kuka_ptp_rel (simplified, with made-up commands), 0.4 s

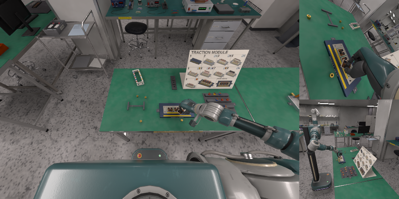R joints 9 77 -48 123 38 -29 20, 385 -221 68, 7 -1 -100, 78 62 5, 1, tips 15 34 124, 16 56 125, 7 44 71, -9 41 63, -22 39 57. Torso joints 786. Base. Head 0 60. Camera 118 -5 690, 50 0 -87, 0 -100 0

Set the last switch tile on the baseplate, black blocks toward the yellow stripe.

PTP_REL {A1 -3.97, A2 -2.09, A3 4.48, A4 1.25, A5 -9.68, A6 -6.34, A7 13.31}
GRIP(0.0)
